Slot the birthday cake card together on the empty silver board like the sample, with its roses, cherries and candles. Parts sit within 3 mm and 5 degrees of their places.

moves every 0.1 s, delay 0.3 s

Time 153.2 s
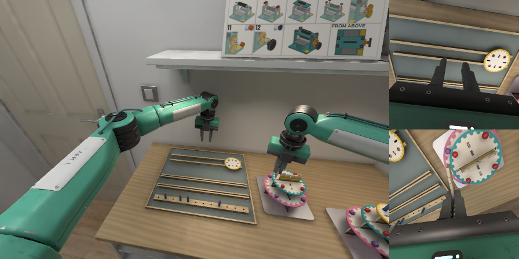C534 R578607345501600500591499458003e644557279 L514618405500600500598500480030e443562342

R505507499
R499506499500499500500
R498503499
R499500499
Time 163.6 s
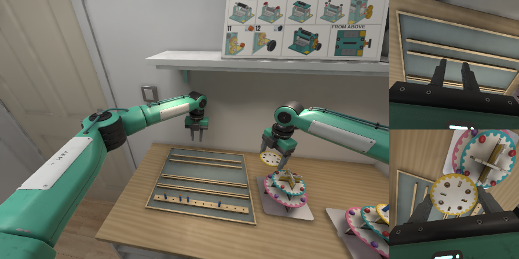C534 R580612360501600501537500407085e636560289 L501619406500600500599500487030e432563342

R511514488
R503510495
R499505499
R499503499
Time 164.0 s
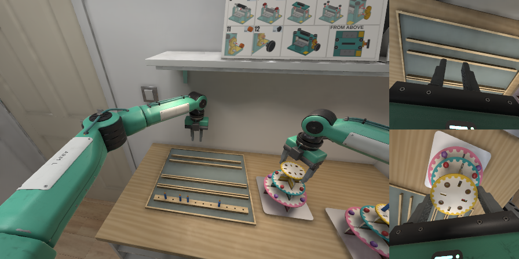C534 R594613348500600500537500407085e648559273 L501619406500600500599500487030e432562343

hold
hold
hold
hold
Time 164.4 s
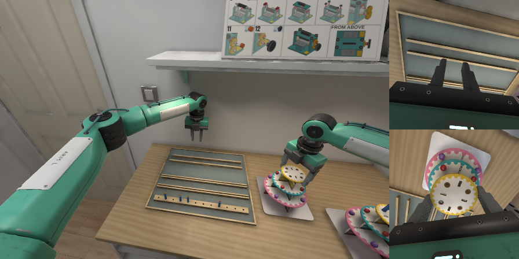C534 R594616347501600500537500407085e649561272 L502619406500600500599500487030e432562343

hold
R498499499
R497499500
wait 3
R498500499
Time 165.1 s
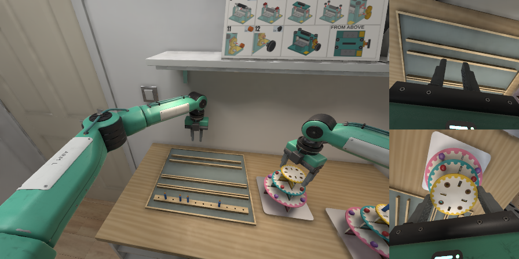C534 R594616347501600500537500407085e648561272 L501619406500600500599500487030e432562343

R498502499500501499500
R498503499
R499503499
R499502499
R499502499
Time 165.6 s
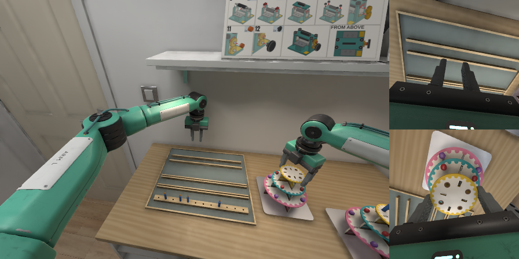C534 R593617347501600500536499407085e648561273 L501619406500600500599500487030e432562343

R499502499
R499502499
R499502499
hold
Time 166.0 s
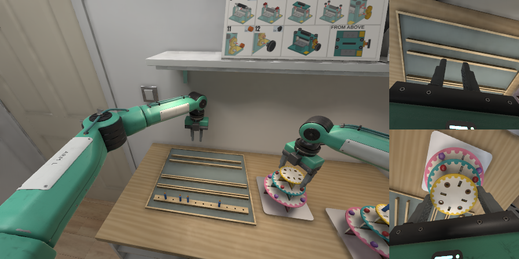C534 R593618347501600500536499407085e648562273 L501619406500600500599500487030e432562343

hold
hold
R499500499500500500512
hold
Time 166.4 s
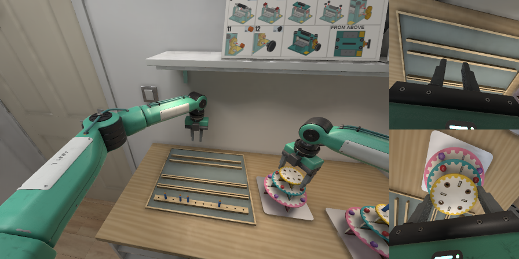C534 R593619348501600500536499407085e648562273 L501619406500600500599500487030e432562343

hold
hold
R497491498
R492479497
R477474495500501500500
